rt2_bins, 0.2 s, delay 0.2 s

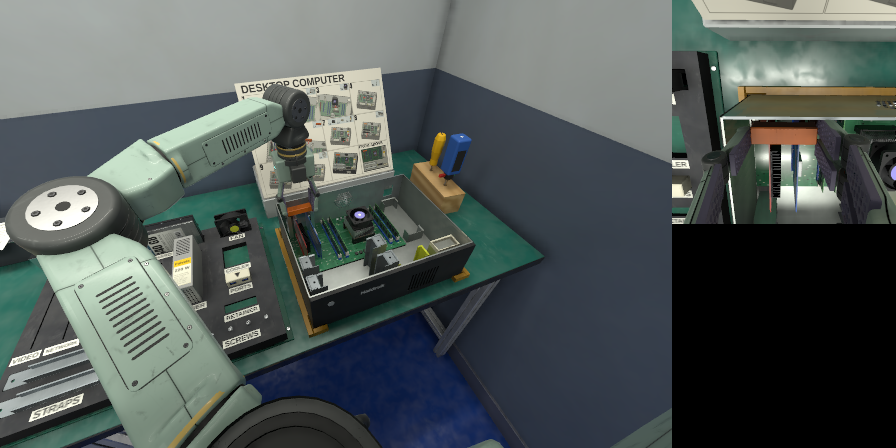R 754 -128 77, 0 0 -100, 1 -100 0, 63. Base. Camera 233 -30 513, 67 -26 -69, -36 -93 0

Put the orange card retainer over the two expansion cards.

0 128 128 126 128 128 128 149 128 128 128
